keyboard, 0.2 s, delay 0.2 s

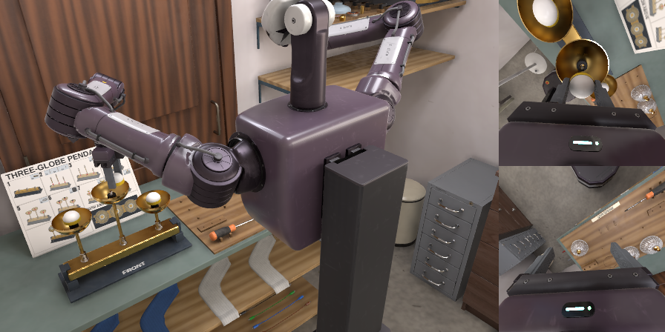R 185 569 1304, 6 100 -3, -99 6 -13, 110. L -422 615 1038, 0 100 0, 8 0 100, 46. Base. Camera 933, -2 49 87, 100 4 0

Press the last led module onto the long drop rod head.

L> a10 f8 w1 x9
